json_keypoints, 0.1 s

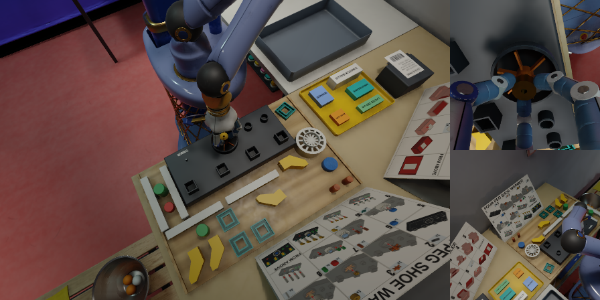R 369 -47 97, 4 1 -100, -66 75 -2, 23, tips 0 -21 147, 17 9 146, -17 8 147. Base. Camera 670 -166 726, -37 14 -92, 48 87 -6
{"arm": {"points": [363.5, -48.1, 216.7, 382.9, -63.7, 97.3, 354.3, -30.9, 96.3], "thumb": [0.0, -20.7, 147.2], "index": [17.2, 9.5, 145.7], "middle": [-17.0, 8.4, 146.8]}, "base": [0.0, 0.0, 0.000]}

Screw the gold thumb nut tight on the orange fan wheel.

{"arm": {"points": [363.8, -46.3, 214.8, 383.4, -62.1, 95.2, 353.1, -27.8, 94.5], "thumb": [0.0, -21.7, 147.2], "index": [17.6, 10.0, 145.6], "middle": [-17.7, 8.9, 146.8]}, "base": [0.2, 0.0, 0.000]}
